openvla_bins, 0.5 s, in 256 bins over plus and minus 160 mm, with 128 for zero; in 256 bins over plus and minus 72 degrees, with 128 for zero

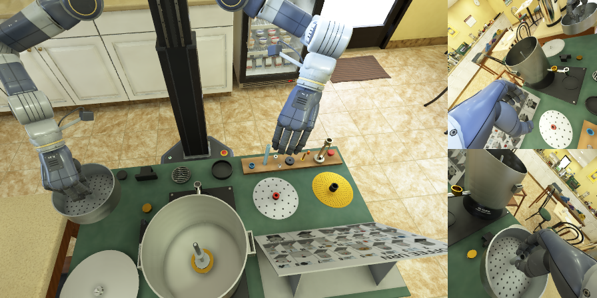R -380 107 640, 1 59 81, 36 75 -55, 8, tips 15 36 125, 24 58 126, 6 60 125, -10 43 56, -22 42 51. L 151 -29 592, 2 59 81, 48 -72 51, 50, tips 15 -15 124, 21 -79 125, 4 -80 125, -12 -80 122, -27 -82 109. Base. Camera 807, -2 -59 -81

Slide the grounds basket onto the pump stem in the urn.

184 111 55 128 128 128 0 128 128 128 128 128 128 128 128 128 128 128 128 128 128 128 128 128 128 128 128 128 131 128 128 128 128 128 128 128 128 128 128 128 128 128 128 128 128 128 128
